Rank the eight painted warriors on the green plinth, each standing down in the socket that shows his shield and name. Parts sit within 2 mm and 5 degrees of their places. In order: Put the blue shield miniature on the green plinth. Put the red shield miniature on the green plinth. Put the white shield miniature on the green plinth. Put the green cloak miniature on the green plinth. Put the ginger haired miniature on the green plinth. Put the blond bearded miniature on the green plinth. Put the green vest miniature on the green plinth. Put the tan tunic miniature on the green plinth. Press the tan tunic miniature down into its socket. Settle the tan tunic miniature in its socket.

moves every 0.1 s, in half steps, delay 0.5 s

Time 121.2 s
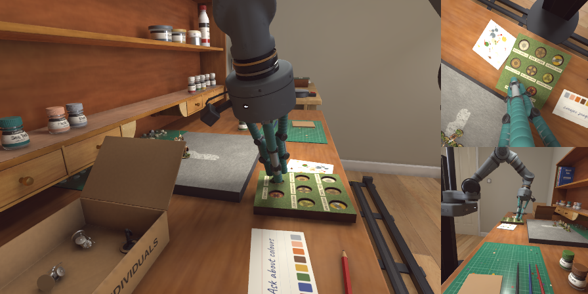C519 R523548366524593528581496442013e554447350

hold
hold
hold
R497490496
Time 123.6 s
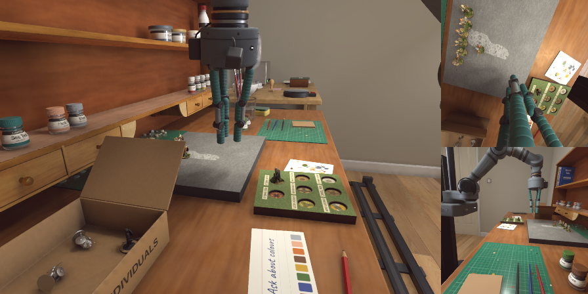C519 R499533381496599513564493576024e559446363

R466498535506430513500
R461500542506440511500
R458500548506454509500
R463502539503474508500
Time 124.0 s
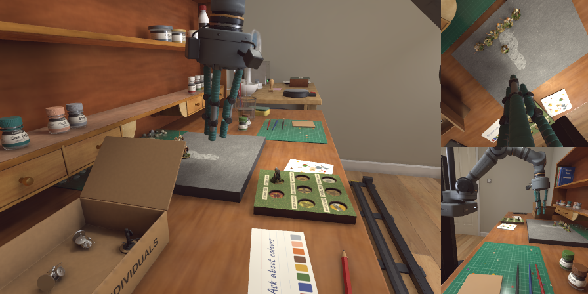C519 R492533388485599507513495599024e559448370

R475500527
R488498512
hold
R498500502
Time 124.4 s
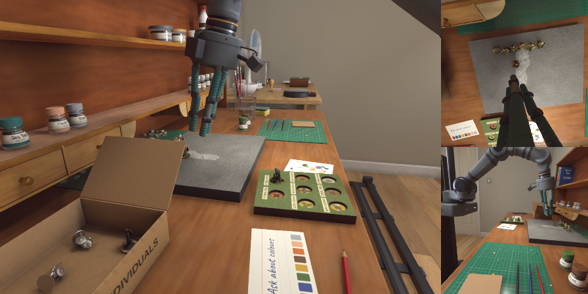C519 R485533397476597501466491593024e558452377

hold
hold
hold
R496514499
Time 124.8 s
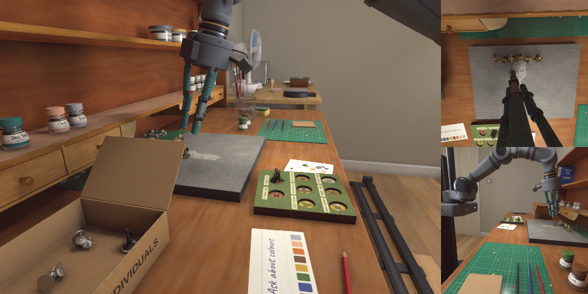C519 R480533402474597500459489590024e554457381

R490528500
R488538500
R488540500
R490534500
R492528499500502500500
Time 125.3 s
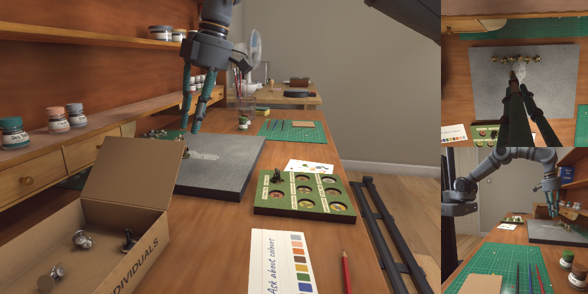C519 R480533402474597500459489591024e554457381

R494518501
R498510500
R500504500
hold
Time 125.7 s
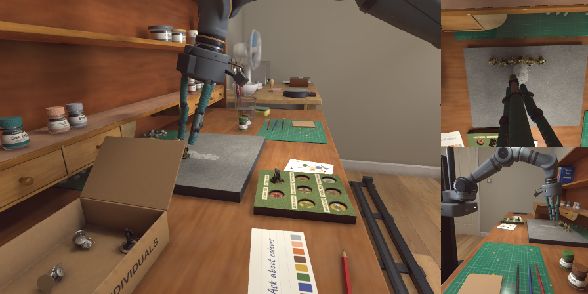C519 R477541402474597500459489591024e551461382

hold
R500500500500500500486
hold
hold
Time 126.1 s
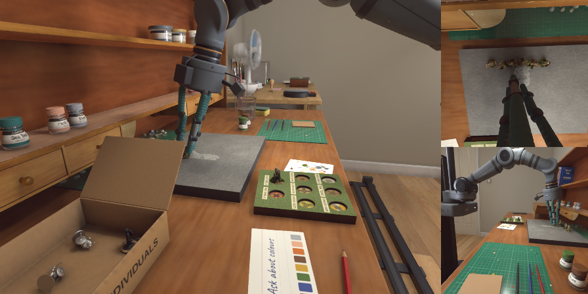C519 R476545402474597500460489591024e550463382

hold
hold
hold
R500500500500500500495
R500498500
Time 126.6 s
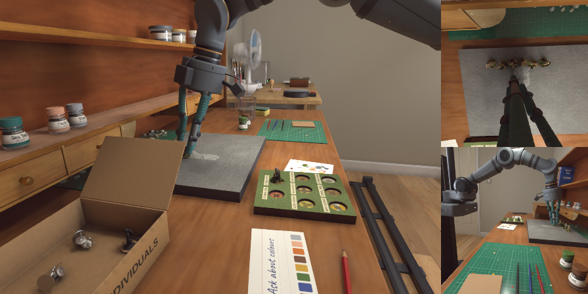C519 R476546402474597500460489591019e550463382

R500494500
R502486500
R504482499
hold
hold
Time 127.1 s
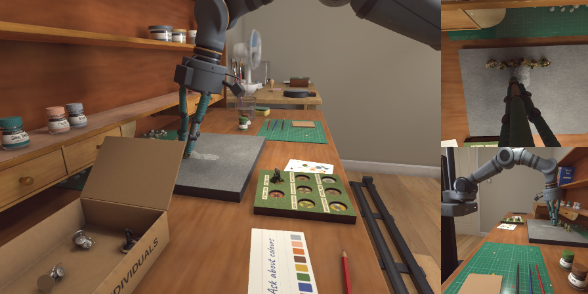C519 R476545402474597500460489591015e550463382

R500500500
hold
hold
hold
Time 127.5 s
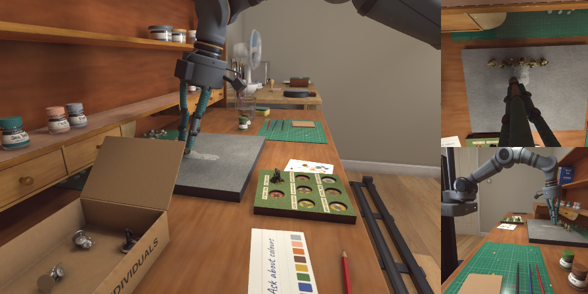C519 R477543402474596500460489591015e550462381

R502484500
R507468495
R519452484498506498500e521476492
R531446472495516497500e530464486
R540460462489540496500
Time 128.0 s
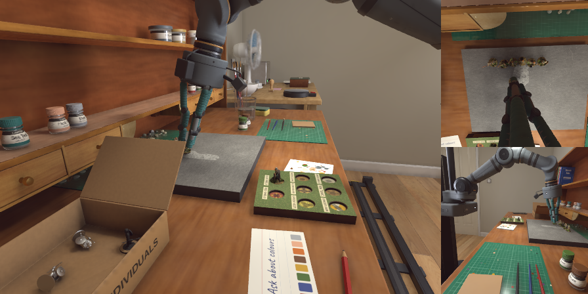C519 R477543402474597500460489591014e551462381

R541484456484564493500
R537498457482574491500
R532502462482576491500
R532502466482576491500
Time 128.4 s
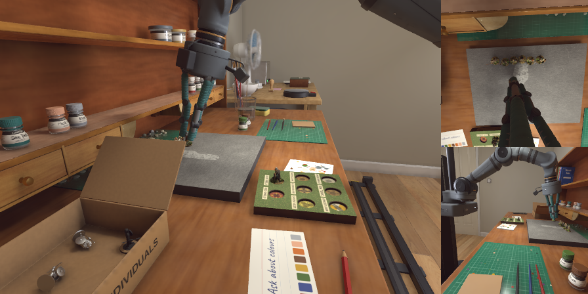C519 R479536400474597500461489592014e553458380

R532500466484578493500
R532500464484578493500
R532500462486578492500
R530500466488578492500
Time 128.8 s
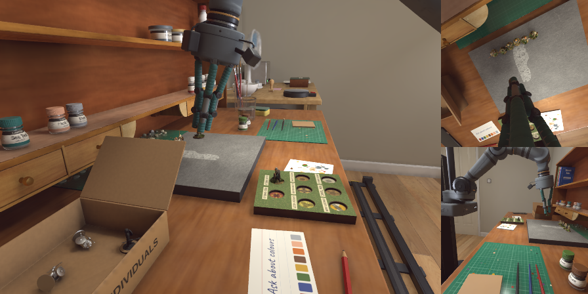C519 R487531392477597501503500600014e560450375

R530500466488580492500
R532500466488580492500
R532500464490578492500
R532502464492578491500e511492482
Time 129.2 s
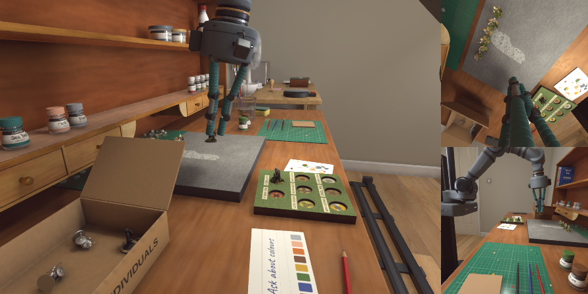C519 R494531384482598501559510580014e563445370

R530502466493578493500
R532500466493580493500
R532498464495580493500
R530500464497580492500
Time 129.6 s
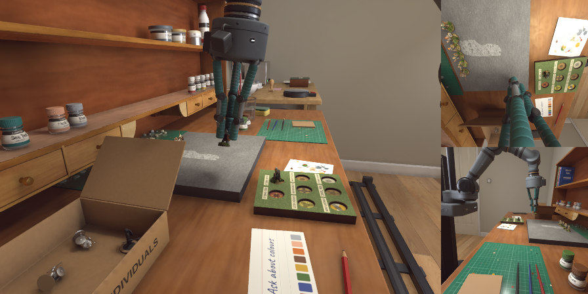C519 R501531376488599501594512532014e566441365

R532502464497578492500
R535504461497578492500
R539512456499574492500
R532538464501552494500
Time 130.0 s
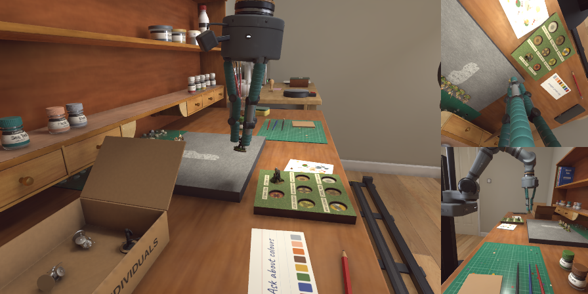C519 R508531368493600501596507472014e569439361

R522558476501526496500
R510556488500510498500
R503540495
R502522500
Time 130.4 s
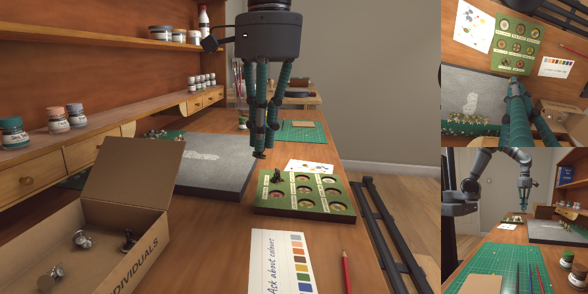C519 R515531360498600501562502422014e572436355

R500508500
hold
hold
hold
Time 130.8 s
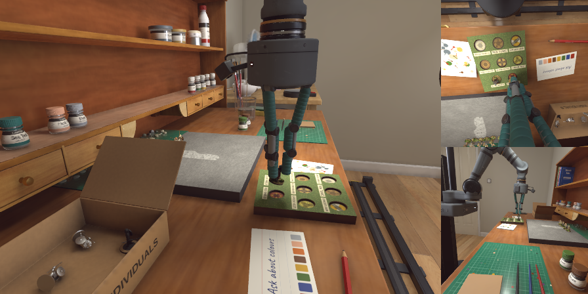C519 R520542354501600502540501409014e570437352

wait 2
R500504500
R500506500
R500506500
R500506502
R502504502502500498500
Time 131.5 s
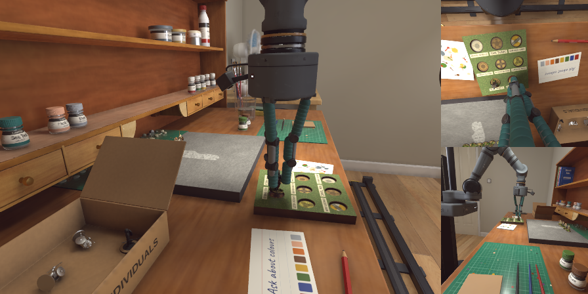C519 R520545354501600502540501409014e568437352

R504502501501500494500
R500502500503500485500
R496504499506500479500
R491508498507502474500
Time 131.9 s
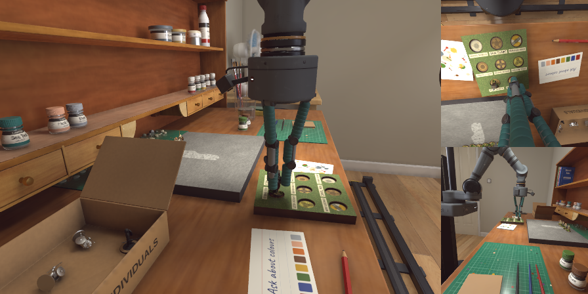C519 R520546354501600502541501409014e568437352

R493508497508502476500
R496504499505500485500
R498502498501500496500
R500500500
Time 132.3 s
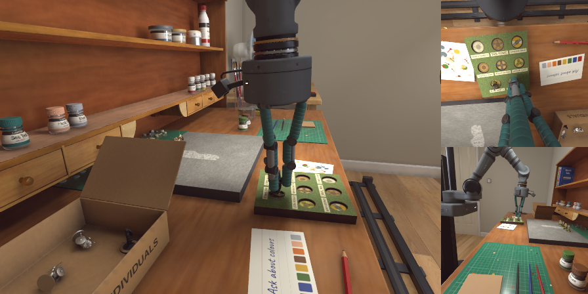C519 R521546354509600503541500409014e564439351

hold
hold
hold
R500500500500500500510
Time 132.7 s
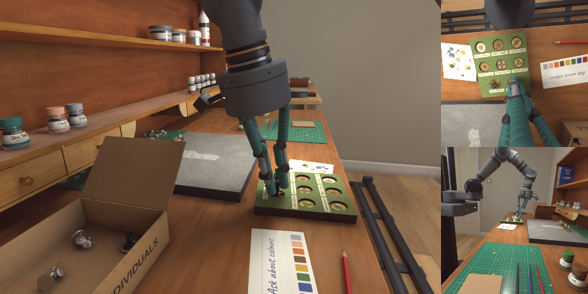C519 R519548354524597508539498408014e553446348

R500500500500500500508
hold
hold
hold
